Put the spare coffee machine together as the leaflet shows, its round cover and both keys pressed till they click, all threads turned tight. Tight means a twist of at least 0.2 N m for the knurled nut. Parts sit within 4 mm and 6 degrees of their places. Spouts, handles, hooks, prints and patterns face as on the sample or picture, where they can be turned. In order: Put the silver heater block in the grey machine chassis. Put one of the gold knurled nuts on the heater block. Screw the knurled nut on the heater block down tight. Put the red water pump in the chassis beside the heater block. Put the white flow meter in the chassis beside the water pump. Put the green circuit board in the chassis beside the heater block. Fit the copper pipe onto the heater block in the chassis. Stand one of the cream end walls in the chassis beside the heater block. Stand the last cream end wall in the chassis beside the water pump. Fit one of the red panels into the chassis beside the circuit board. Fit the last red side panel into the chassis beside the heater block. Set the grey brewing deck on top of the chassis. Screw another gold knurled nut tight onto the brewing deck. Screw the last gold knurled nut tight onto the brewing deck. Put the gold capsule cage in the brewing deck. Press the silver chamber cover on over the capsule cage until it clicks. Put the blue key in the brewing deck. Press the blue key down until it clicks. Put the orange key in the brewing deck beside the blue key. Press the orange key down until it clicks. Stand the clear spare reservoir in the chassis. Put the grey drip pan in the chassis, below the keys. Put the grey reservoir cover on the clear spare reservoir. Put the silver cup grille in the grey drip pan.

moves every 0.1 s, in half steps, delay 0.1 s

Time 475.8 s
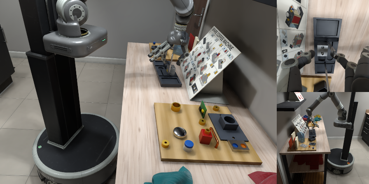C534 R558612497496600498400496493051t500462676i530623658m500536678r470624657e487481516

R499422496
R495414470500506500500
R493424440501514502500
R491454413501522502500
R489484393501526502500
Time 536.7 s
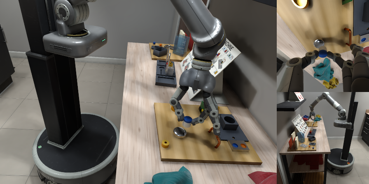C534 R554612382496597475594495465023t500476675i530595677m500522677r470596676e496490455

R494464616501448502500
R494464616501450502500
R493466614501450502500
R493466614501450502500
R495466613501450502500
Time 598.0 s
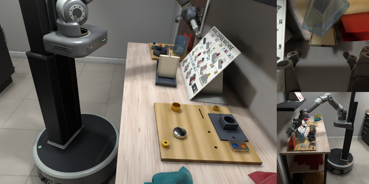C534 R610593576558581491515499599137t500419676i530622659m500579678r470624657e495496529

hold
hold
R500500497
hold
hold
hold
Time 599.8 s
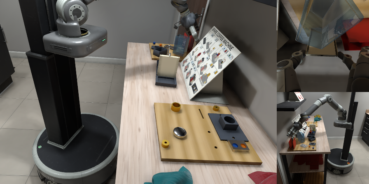C534 R610602575559581493513499599101t500434676i530621660m500558678r470624657e497500531

Rt500517501i500497503m500463496r500493506
Rt500523500i500494505m500461494r500492506
Rt500528498i500493505m500460492r500492506
Rt500529498i500493505r500492506
Ri500494504r500492505
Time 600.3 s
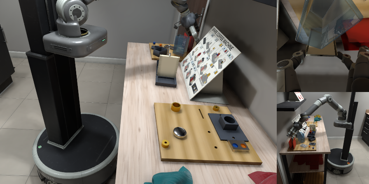C534 R610602575559581493513499599097t500434676i530615665m500554678r470616664e497500531

Ri500494504m500460492r500492505
Rt500527499i500494504r500492505
Ri500494504r500492505
R500498500r500492504
R499484498i500498501r500491504
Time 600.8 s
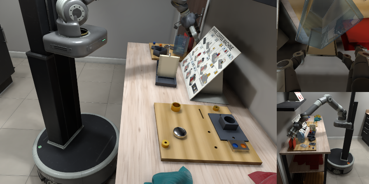C534 R610602575559581493513499599097t500435676i530606672m500555678r470604671e497500531

R495468494500504500500r500493504
R476452476502520499500
R455444457505538496500i500499500
R439442442506552495500
R431446433505560496500i500498501
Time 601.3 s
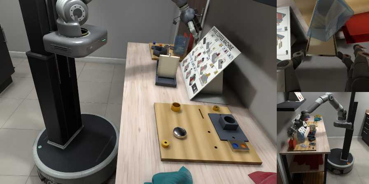C534 R605593570558580486528497596097t500435676i530603673m500555678r470595676e491493530

R430448431500564500500i500496502
R431446433497566503500
R432444437495568507500
R431444441494570511500
R429446440495570512500i500498501
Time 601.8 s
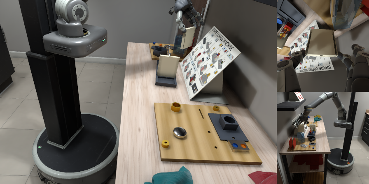C534 R586577551541580456577496563097t500434676i530599675m500555678r470595677e480485532

R428448432498566510500
R428450422498562504500
R427454418498556501500
R432464424499550498500
R441478432497544497500
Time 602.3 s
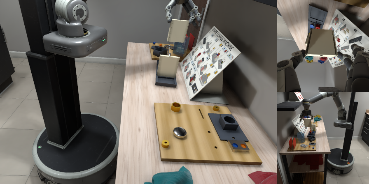C534 R565564531505581442600501509097t500434676i530597676m500555678r470595677e477480529

R463502458497528500500
R486522483498512501500
R496520495
R499506498
hold
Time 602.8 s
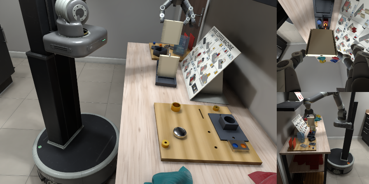C534 R556564522493581442599500487097t500434676i530597676m500555678r470595677e475477525

hold
hold
hold
hold
R500504500499498498500
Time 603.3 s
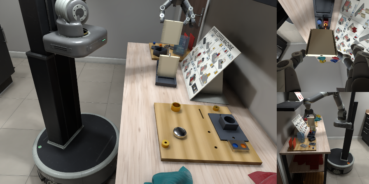C534 R556564521493581441599500487097t500434676i530597676m500555678r470595677e475477525

R499508498500496497500
R497508500
R499506498
R500508500
R500508500
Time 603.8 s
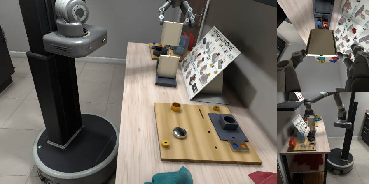C534 R556566521495581441599498489097t500434676i530597676m500555678r470595677e474477525

R500504500
hold
hold
R500516500
R499536498
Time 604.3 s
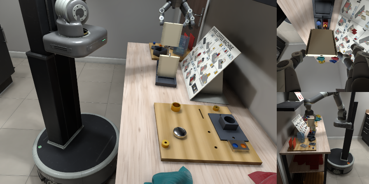C534 R556568522495581441599498489097t500434676i530597676m500555678r470595677e474477525

R500554500
R500562500
R500568500
R500570500
R500568500
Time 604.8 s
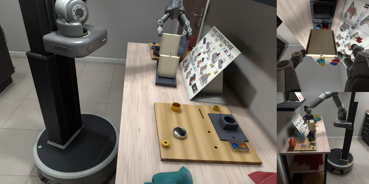C534 R556584521495581441599499489097t500434676i530597676m500555678r470595677e479481528

R499564498
R499554498
R498542501
R501522502503498497500
R500508500504498499500
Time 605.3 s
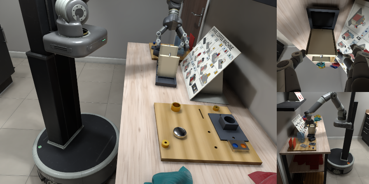C534 R556600521495581441599498489097t500434676i530597676m500555678r470595677e484487532

R500502500497498500500
R500502500490500501500
R498502501500500500500
R498500501511502498500
R499498498503502500500
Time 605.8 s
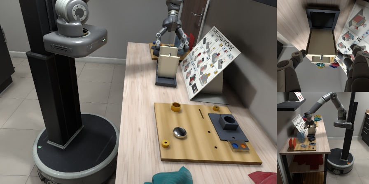C534 R556601521496581441599498490097t500434676i530597676m500555678r470595677e484488533

R500502500489502502500
R501506504493500501500
R500506500504498499500
hold
R500500500503500500500
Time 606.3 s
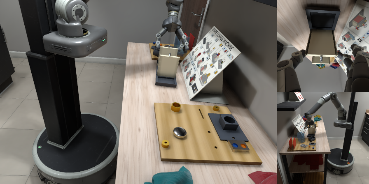C534 R556602521495580441599498489097t500434676i530597676m500555678r470595677e485489533

hold
R500500500
Rt500521500i500499500m500469496
Rt500507501m500489500
Rt500499500i500501500m500501500
Rt500498500i500501500m500502500
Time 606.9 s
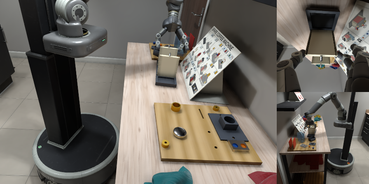C534 R556602521495581441599498489099t500433676i530596676m500555678r470595677e485488532

Rt500497500m500503500
Rm500502500
R500498500
R499488498i500505497m500503500r500505497
R499476498t500499500i500514491m500509500r500517491
R500470500t500500501i500516490m500508500r500521488
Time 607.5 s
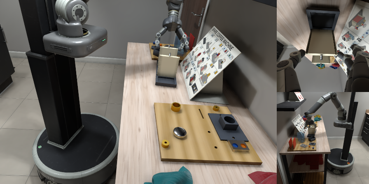C534 R556600521495581441599498489107t500430676i530599675m500560678r470597675e484488532

R502474499t500502500i500516489r500520487
R500484500t500502500i500514490r500514489
R500494500i500511491r500509492
Ri500508494r500505496
Rr500505496
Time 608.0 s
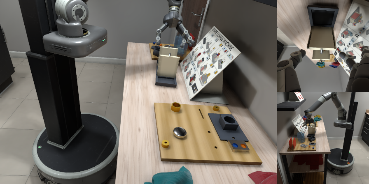C534 R556595521495581441599498489113t500430676i530621660m500566678r470619662e483486531

R500498500t500494500m500507500r500505496
R504488507500496500500t500485500m500515500
R511480519500490500500t500481500m500519500
R525478544500476500500
R540478568500462500500r500501499
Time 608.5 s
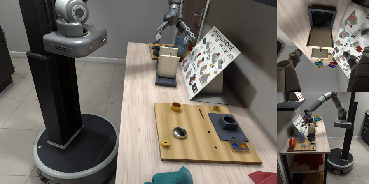C534 R558592525499581441600498495144t500416676i530624657m500583678r470624658e482485531

R552478585500452500500
R557480593503448500500
R561482598503446500500
R561486598502444499500
R561490598502444499500
